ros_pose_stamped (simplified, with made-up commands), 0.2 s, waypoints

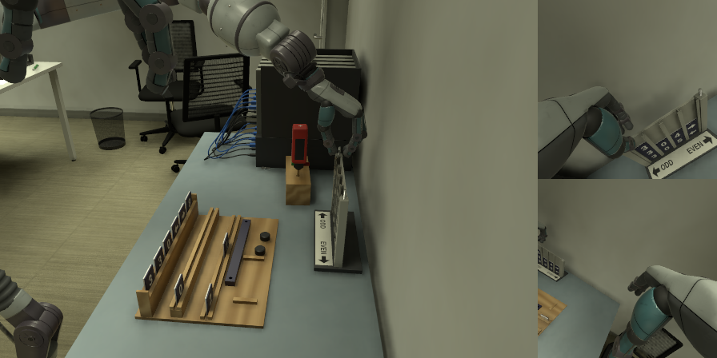R 606 -339 1339, 0 0 -100, 100 0 0, 119, tips 21 -14 152, 30 130 154, 6 130 155. L 902 248 1007, 4 -2 -100, -100 6 -4, 14, tips 21 -40 153, 30 -75 155, 5 -75 155. Base. Camera 808 -720 1433, -7 88 -47, 100 8 0
right_pose: {position: {x: 0.6056, y: -0.3387, z: 1.3392}, orientation: {x: 0.707, y: 0.707, z: -0.001, w: 0.000}}
right_gripper: {position: 0.1190}
right_thumb: {thumb_x: 0.0213, thumb_y: -0.0136, thumb_z: 0.1519}
right_index: {index_x: 0.0299, index_y: 0.1296, index_z: 0.1536}
right_middle: {middle_x: 0.0058, middle_y: 0.1303, middle_z: 0.1545}
left_pose: {position: {x: 0.9023, y: 0.2482, z: 1.0070}, orientation: {x: -0.686, y: 0.727, z: -0.021, w: 0.007}}
left_gripper: {position: 0.0144}
left_thumb: {thumb_x: 0.0209, thumb_y: -0.0404, thumb_z: 0.1532}
left_index: {index_x: 0.0302, index_y: -0.0751, index_z: 0.1545}
left_middle: {middle_x: 0.0054, middle_y: -0.0754, middle_z: 0.1545}
base: {forward: 0.0000, left: 0.0000, turn_left: 0.000}

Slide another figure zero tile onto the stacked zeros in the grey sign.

right_pose: {position: {x: 0.6055, y: -0.3388, z: 1.3399}, orientation: {x: 0.707, y: 0.707, z: 0.000, w: 0.000}}
right_thumb: {thumb_x: 0.0212, thumb_y: -0.0135, thumb_z: 0.1519}
left_pose: {position: {x: 0.8910, y: 0.2430, z: 1.0220}, orientation: {x: -0.657, y: 0.754, z: -0.021, w: 0.007}}
left_gripper: {position: 0.0135}
left_thumb: {thumb_x: 0.0210, thumb_y: -0.0402, thumb_z: 0.1531}
left_index: {index_x: 0.0301, index_y: -0.0754, index_z: 0.1546}
left_middle: {middle_x: 0.0054, middle_y: -0.0755, middle_z: 0.1545}
base: {forward: -0.0008, left: 0.0002, turn_left: 0.001}
